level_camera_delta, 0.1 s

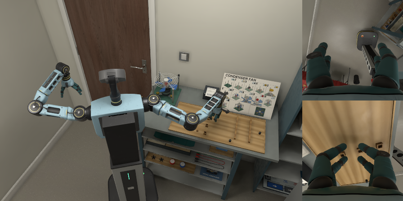R 431 1356 1232, -1 100 1, -58 0 -82, 26, tips 18 -21 131, 19 21 131, -19 20 131, -19 -21 131. L -621 1143 1314, 0 100 0, 98 0 18, 112, tips 19 66 131, 19 -66 131, -19 -66 131, -19 66 131. Base. Camera 1457, -2 69 73, 100 4 0

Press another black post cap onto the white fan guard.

R539519434499514499499t500500500i500500500m500500500r500500500 L500500500500500500500r500500500 B500500500
